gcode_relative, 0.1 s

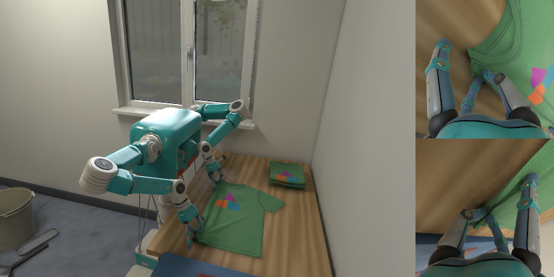R 332 -381 824, 42 4 -91, 90 7 42, 0, tips 0 -5 123, 83 0 119, 0 9 124, -85 0 118. L 302 21 824, 42 3 -91, 90 6 42, 0, tips 0 3 124, 75 0 122, 0 -11 124, -75 0 122. Base. Camera 624 -1112 1560, -31 87 -38, 94 34 3

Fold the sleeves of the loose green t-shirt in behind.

T1 G91 G1 X-0.3 Y-0.1 Z0.3 A0.0 B0.0 C0.0 S0.0
T1 M100 (thumb) 0.0 -15.1 7.7
T1 M100 (index) 2.5 0.0 -1.5
T1 M100 (middle) 0.0 16.1 11.0
T1 M100 (ring) -3.8 0.0 -3.1
T2 G91 G1 X-0.4 Y-0.2 Z0.3 A0.0 B0.0 C0.0 S0.0
T2 M100 (thumb) 0.0 16.0 8.5
T2 M100 (index) 6.0 0.0 -3.0
T2 M100 (middle) 0.0 -16.1 10.9
T2 M100 (ring) -5.5 0.0 -3.0
